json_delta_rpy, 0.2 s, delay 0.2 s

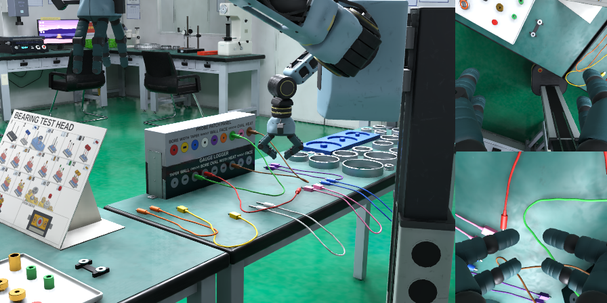R 248 -409 106, 0 -1 -100, 100 9 0, 21, tips 19 -18 109, 19 19 109, -19 19 109, -19 -18 109. L 522 227 442, 0 0 -100, 0 -100 0, 112, tips 19 66 131, 19 -66 131, -19 -66 131, -19 66 131. Base. Camera 69 1250 538, 19 -95 -24, -98 -20 0

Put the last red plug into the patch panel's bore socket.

{"right": {"position": {"x": -5.2, "y": 0.1, "z": -18.0}, "rotation": {"roll": 0.2, "pitch": 0.0, "yaw": -2.1}}}
